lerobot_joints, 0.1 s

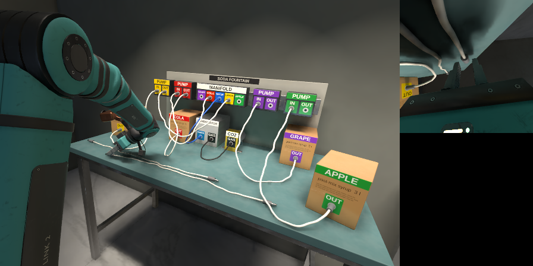R joints -13 15 107 57 67 -113, 707 326 807, -10 77 -63, -99 -13 1, 26. Base. Camera 8 -290 1198, 91 27 -31, 30 -95 6
{"j1.pos": -13.0, "j2.pos": 14.7, "j3.pos": 107.4, "j4.pos": 57.4, "j5.pos": 66.6, "j6.pos": -113.0, "grip.pos": 24, "forward.pos": 0.0, "left.pos": 0.0, "turn_left.pos": 0.0}

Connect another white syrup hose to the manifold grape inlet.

{"j1.pos": -13.1, "j2.pos": 15.1, "j3.pos": 107.8, "j4.pos": 57.5, "j5.pos": 66.1, "j6.pos": -113.9, "grip.pos": 24, "forward.pos": 0.2, "left.pos": 0.0, "turn_left.pos": 0.0}
